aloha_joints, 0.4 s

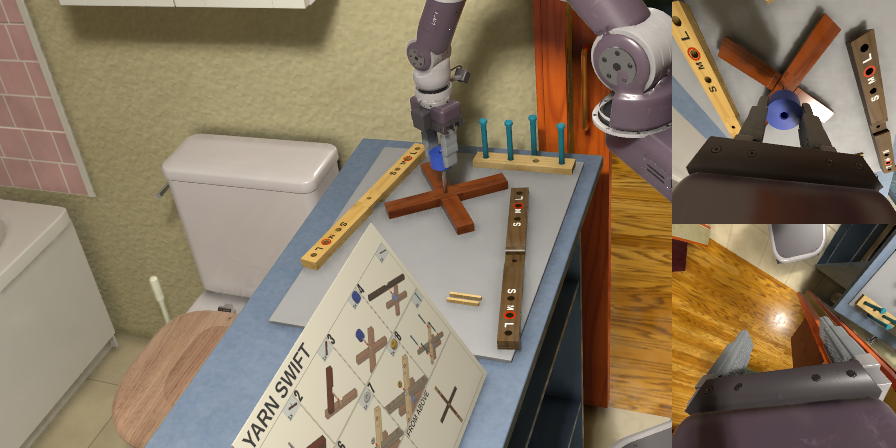R joints -9 0 14 129 0 37 10, 318 -145 311, 0 0 -100, 0 100 0, 94. L joints 28 39 33 81 0 27 81, 428 383 114, 0 0 -100, -95 -32 0, 44. Torso joints 862. Base. Camera -1062 898 1078, 81 -15 -57, -29 -94 -16
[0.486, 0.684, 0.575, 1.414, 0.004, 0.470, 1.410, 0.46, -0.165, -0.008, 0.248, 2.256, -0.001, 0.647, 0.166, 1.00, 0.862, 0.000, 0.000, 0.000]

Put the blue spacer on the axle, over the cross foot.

[0.487, 0.722, 0.584, 1.393, 0.005, 0.444, 1.409, 0.36, -0.165, -0.009, 0.248, 2.256, -0.001, 0.646, 0.166, 1.00, 0.862, 0.000, 0.000, 0.000]
